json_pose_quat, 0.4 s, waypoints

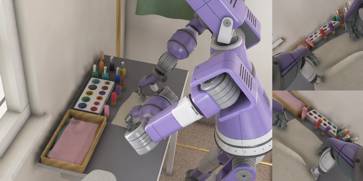R 332 -224 21, -20 0 -98, 98 -1 -20, 45, tips 15 16 125, 21 75 125, 4 77 125, -12 78 121. L 335 -42 15, 1 0 -100, -100 0 -1, 45, tips 15 -17 125, 21 -77 126, 4 -77 125, -13 -78 122. Base. Camera 66 1254 1281, 17 -76 -63, -97 -25 4
{"right": {"position": [0.332, -0.224, 0.021], "rotation": [0.071, -0.706, -0.701, 0.069], "gripper": 0.045, "thumb": [0.015, 0.016, 0.125], "index": [0.021, 0.075, 0.125], "middle": [0.004, 0.077, 0.125], "ring": [-0.012, 0.078, 0.121]}, "left": {"position": [0.335, -0.042, 0.015], "rotation": [0.003, -0.708, 0.707, -0.003], "gripper": 0.045, "thumb": [0.015, -0.017, 0.125], "index": [0.021, -0.077, 0.126], "middle": [0.004, -0.077, 0.125], "ring": [-0.013, -0.078, 0.122]}, "base": [0.000, 0.000, 0.000]}

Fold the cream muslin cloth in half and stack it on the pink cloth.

{"right": {"position": [0.345, -0.221, 0.018], "rotation": [0.074, -0.706, -0.700, 0.073], "gripper": 0.047, "thumb": [0.016, 0.016, 0.124], "index": [0.021, 0.080, 0.126]}, "left": {"position": [0.335, -0.042, 0.011], "rotation": [0.005, -0.708, 0.706, -0.004], "gripper": 0.046, "thumb": [0.017, -0.017, 0.124], "index": [0.021, -0.078, 0.125], "middle": [0.003, -0.078, 0.126]}}
